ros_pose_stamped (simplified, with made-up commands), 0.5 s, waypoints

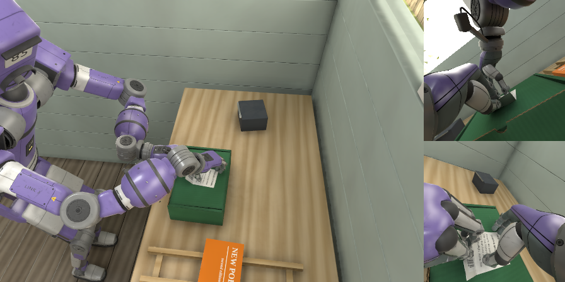R 654 8 105, -3 10 -99, 66 75 6, 56, tips 15 11 124, 21 82 125, 4 82 125, -12 83 122. L 590 1 118, 71 -2 -71, -71 1 -71, 0, tips 15 -38 124, 21 -47 125, 4 -52 124, -12 -49 120. Base. Camera 761 -643 984, -9 67 -74, 99 12 -1
right_pose: {position: {x: 0.6535, y: 0.0075, z: 0.1046}, orientation: {x: -0.353, y: -0.934, z: -0.042, w: 0.029}}
right_gripper: {position: 0.0562}
right_thumb: {thumb_x: 0.0151, thumb_y: 0.0107, thumb_z: 0.1241}
right_index: {index_x: 0.0212, index_y: 0.0821, index_z: 0.1255}
right_middle: {middle_x: 0.0039, middle_y: 0.0816, middle_z: 0.1249}
right_ring: {ring_x: -0.0124, ring_y: 0.0833, ring_z: 0.1216}
left_pose: {position: {x: 0.5895, y: 0.0010, z: 0.1176}, orientation: {x: -0.646, y: 0.660, z: -0.275, w: 0.267}}
left_gripper: {position: 0.0000}
left_thumb: {thumb_x: 0.0150, thumb_y: -0.0383, thumb_z: 0.1240}
left_index: {index_x: 0.0215, index_y: -0.0474, index_z: 0.1246}
left_middle: {middle_x: 0.0041, middle_y: -0.0516, middle_z: 0.1241}
left_ring: {ring_x: -0.0124, ring_y: -0.0494, ring_z: 0.1203}
base: {forward: 0.0000, left: 0.0000, turn_left: 0.000}

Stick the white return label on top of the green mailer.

right_pose: {position: {x: 0.6524, y: 0.0066, z: 0.0976}, orientation: {x: -0.353, y: -0.934, z: -0.040, w: 0.031}}
right_gripper: {position: 0.0564}
right_thumb: {thumb_x: 0.0151, thumb_y: 0.0112, thumb_z: 0.1251}
right_index: {index_x: 0.0212, index_y: 0.0825, index_z: 0.1255}
right_middle: {middle_x: 0.0039, middle_y: 0.0831, middle_z: 0.1253}
right_ring: {ring_x: -0.0124, ring_y: 0.0828, ring_z: 0.1216}
left_pose: {position: {x: 0.5873, y: 0.0013, z: 0.1171}, orientation: {x: -0.646, y: 0.660, z: -0.275, w: 0.267}}
left_thumb: {thumb_x: 0.0149, thumb_y: -0.0372, thumb_z: 0.1241}
left_index: {index_x: 0.0218, index_y: -0.0499, index_z: 0.1255}
left_middle: {middle_x: 0.0040, middle_y: -0.0528, middle_z: 0.1242}
left_ring: {ring_x: -0.0124, ring_y: -0.0520, ring_z: 0.1203}
base: {forward: 0.0001, left: 0.0002, turn_left: 0.000}
